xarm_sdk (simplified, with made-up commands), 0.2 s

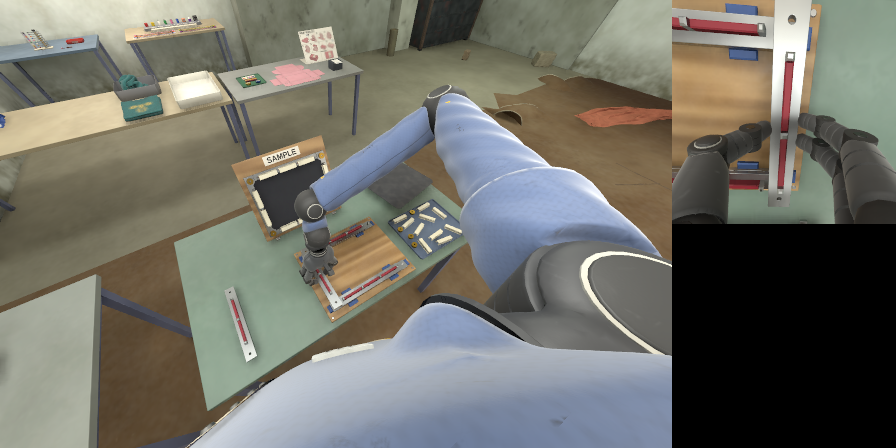R 488 -120 68, 0 3 -100, -14 99 3, 30, tips 0 -27 176, 15 26 178, -15 26 178. Base. Camera 126 -35 872, 56 -24 -80, -39 -92 0
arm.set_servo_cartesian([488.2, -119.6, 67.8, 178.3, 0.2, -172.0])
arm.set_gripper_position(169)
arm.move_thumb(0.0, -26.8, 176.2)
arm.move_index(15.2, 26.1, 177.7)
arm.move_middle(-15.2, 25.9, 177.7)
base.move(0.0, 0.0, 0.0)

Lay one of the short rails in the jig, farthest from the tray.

arm.set_servo_cartesian([489.7, -119.9, 65.7, 178.5, 0.6, -171.9])
arm.set_gripper_position(88)
arm.move_thumb(0.0, -7.8, 169.4)
arm.move_index(15.2, 12.7, 173.0)
arm.move_middle(-15.2, 10.5, 172.9)
